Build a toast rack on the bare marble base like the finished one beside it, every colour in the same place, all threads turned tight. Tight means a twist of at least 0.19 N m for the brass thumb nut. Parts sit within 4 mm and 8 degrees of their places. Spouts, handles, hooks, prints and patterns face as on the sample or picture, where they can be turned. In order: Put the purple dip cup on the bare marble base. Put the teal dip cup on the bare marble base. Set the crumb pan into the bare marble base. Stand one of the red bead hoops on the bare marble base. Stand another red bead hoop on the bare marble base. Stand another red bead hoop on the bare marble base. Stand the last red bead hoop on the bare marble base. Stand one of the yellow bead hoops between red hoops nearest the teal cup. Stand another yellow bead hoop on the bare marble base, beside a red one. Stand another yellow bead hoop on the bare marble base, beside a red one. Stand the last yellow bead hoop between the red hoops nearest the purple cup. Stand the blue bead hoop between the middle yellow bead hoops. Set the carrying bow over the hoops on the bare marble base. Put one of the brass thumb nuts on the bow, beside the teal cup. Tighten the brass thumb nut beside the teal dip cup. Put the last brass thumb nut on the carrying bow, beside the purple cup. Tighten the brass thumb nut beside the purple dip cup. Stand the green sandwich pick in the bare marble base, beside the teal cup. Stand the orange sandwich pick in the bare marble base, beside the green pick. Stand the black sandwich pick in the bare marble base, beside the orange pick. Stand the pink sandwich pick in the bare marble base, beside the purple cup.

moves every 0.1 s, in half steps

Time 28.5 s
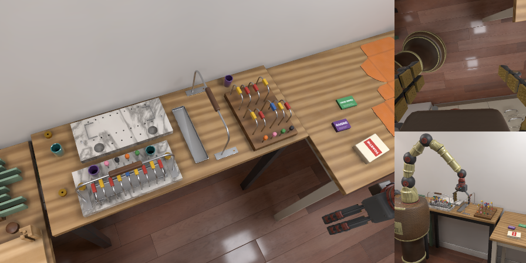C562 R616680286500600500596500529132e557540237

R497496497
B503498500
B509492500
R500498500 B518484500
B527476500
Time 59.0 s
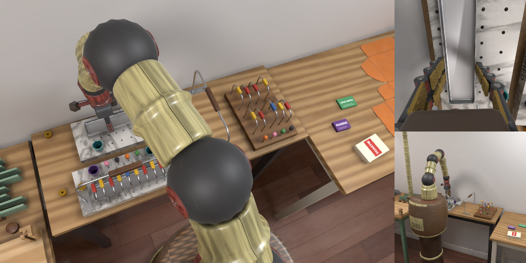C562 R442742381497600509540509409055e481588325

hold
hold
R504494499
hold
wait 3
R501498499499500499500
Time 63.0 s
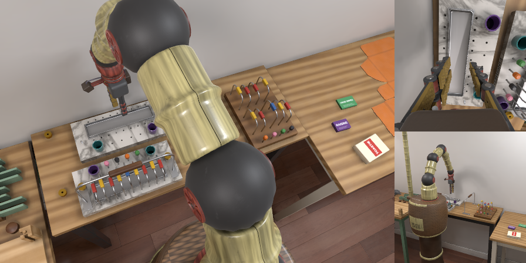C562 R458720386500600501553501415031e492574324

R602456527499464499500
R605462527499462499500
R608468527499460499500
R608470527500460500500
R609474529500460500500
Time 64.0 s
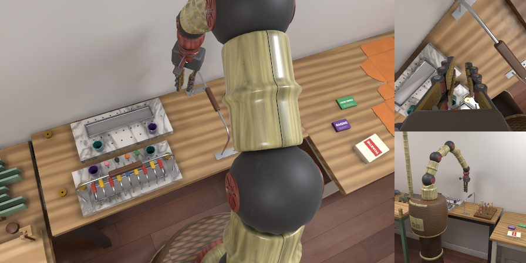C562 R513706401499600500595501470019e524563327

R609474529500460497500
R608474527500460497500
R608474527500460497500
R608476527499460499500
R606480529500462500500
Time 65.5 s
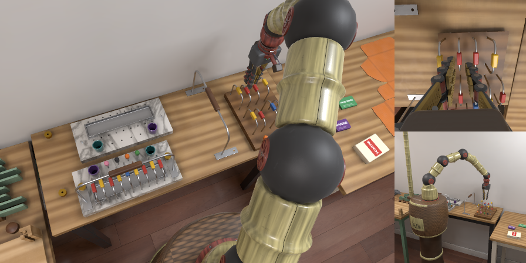C562 R574719419499600499591501540019e558581340

R497512497
hold
hold
hold
hold
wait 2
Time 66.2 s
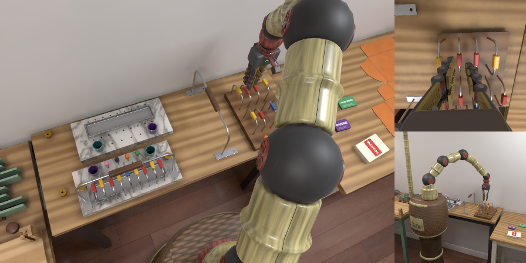C562 R574720419500600500592501540019e558582341

R495496494
hold
hold
R497496497
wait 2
R499504499
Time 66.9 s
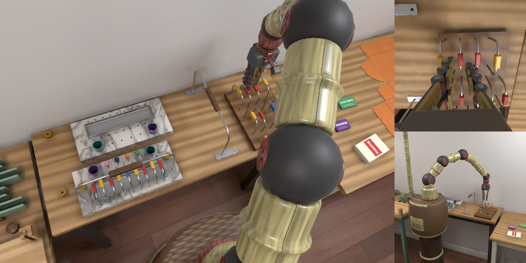C562 R574720419500600500592501540019e557582341

R499518501
R497532500
R499542499
R499540499501502499500
R499536496
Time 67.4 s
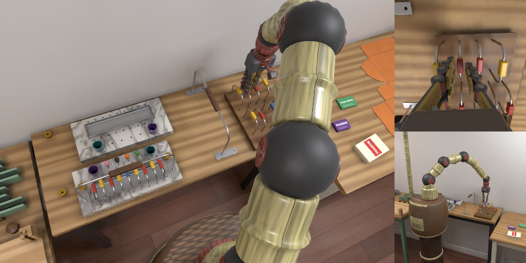C562 R574729419500600499592501540019e558588344

R497524497
R499514496500500500481
R499504499
R499500499
hold
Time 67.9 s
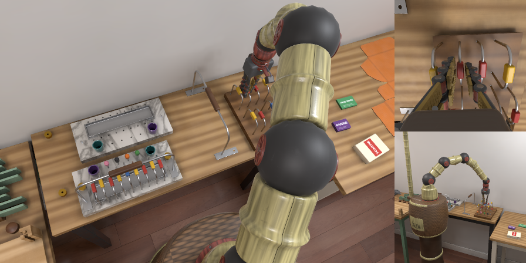C562 R573734419500600499592500539015e558592345

hold
hold
hold
hold
R500478497
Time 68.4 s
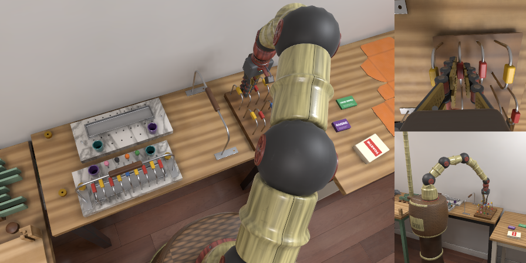C562 R573734419500600499592500539011e558592345

R500460497
R500440497
R499430496
R495408497
R492392497
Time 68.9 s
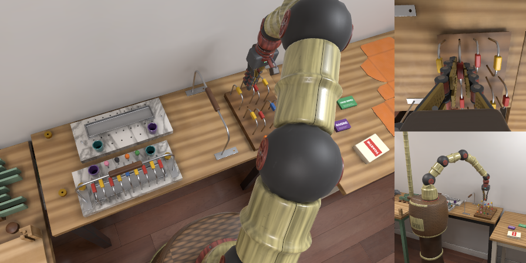C562 R573719419500600500592500539011e557581340

R486384494
R478384490
R464386487
R448392484
R429410478
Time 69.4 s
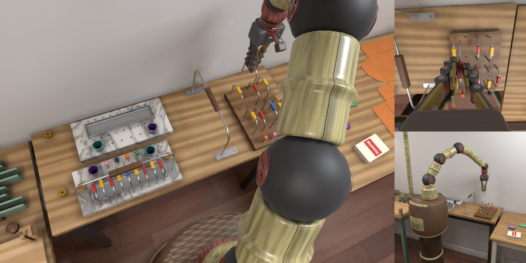C562 R566691417500600500592500539011e551564329

R411430472
R397460466
R390484464
R387510464
R390522467
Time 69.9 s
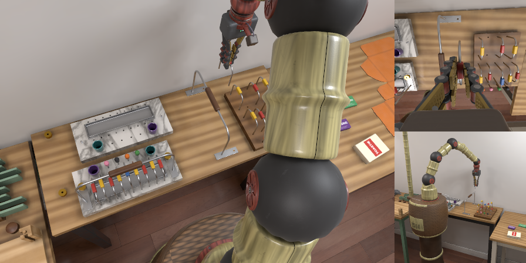C562 R541682409501600500592500539011e539555322

R391530466
R391530466501500501500
R393532464
R393532464
R394532466
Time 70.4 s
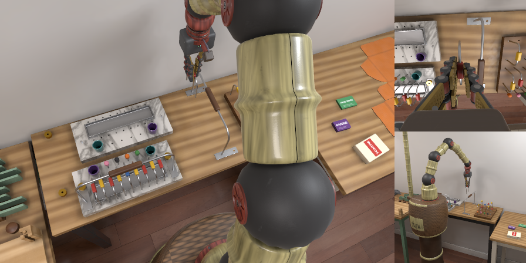C562 R513691401501600500592499539011e526556320

R393532467
R394532466
R394532466
R396532467
R396532467
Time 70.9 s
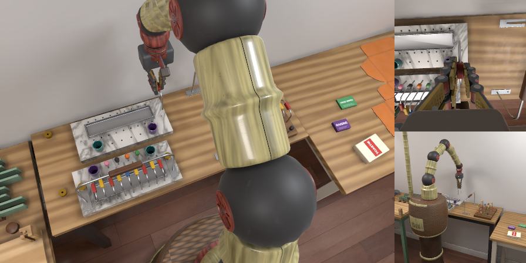C562 R485700392501600500592499539011e511560320

R396532467
R396532467
R397530466
R397532466
R397532469
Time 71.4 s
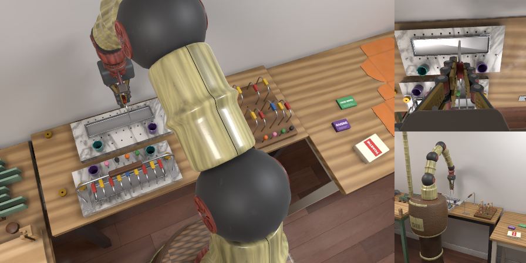C562 R457710384501600500592499539011e495567319

R397534469
R398534467
R403536469
R418534474
R436530479
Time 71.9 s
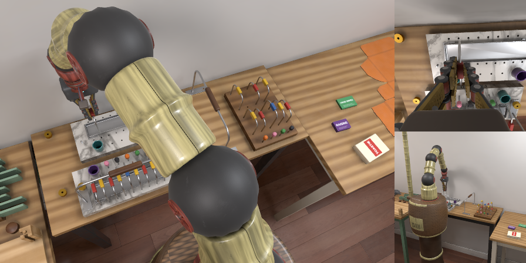C562 R431720376501600500592499539011e479578318

R464524487
R485520492
R497514497
R501508499
R503502500
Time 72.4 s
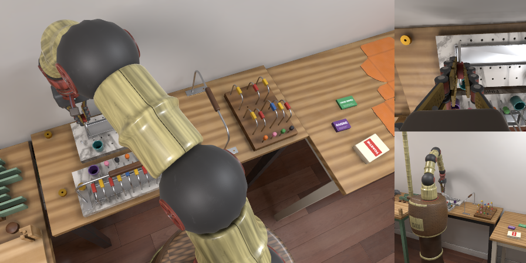C562 R425725374500600500592500539011e476582318

hold
hold
R503496497
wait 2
R504496499
R507496499
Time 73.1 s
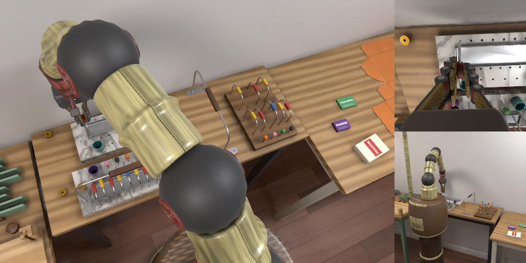C562 R425726375500600500592500539011e475583318

hold
hold
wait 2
R503498497
R504500499
R504500499
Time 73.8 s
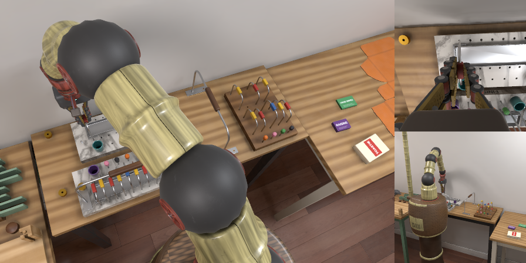C562 R426726374500600500592500539011e476583318

hold
hold
R503498497
hold
R500500497
R500502497
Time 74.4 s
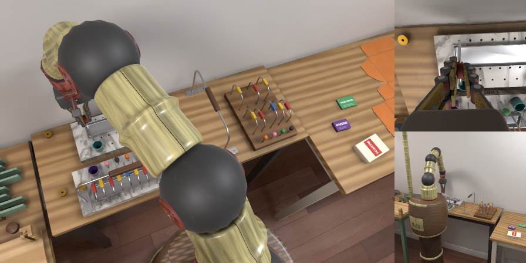C562 R426727374500600500592500539011e476583319

R503506497
R503508497
R503508497
R501508499
R503508500
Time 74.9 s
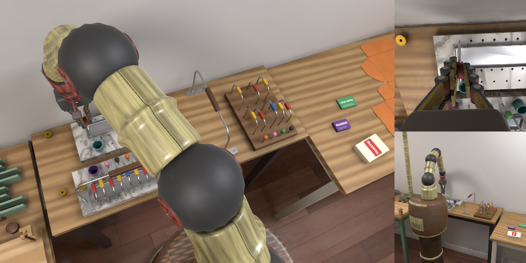C562 R426730374500600500592500539011e475585319

R504508499
R504506499
R503506497
R501506499500500500510
R503504497500500500507
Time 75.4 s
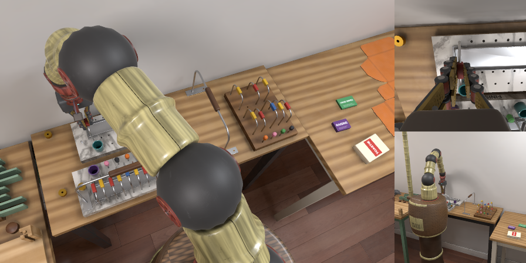C562 R426733374500600500592500539011e474587320

hold
hold
hold
hold
hold
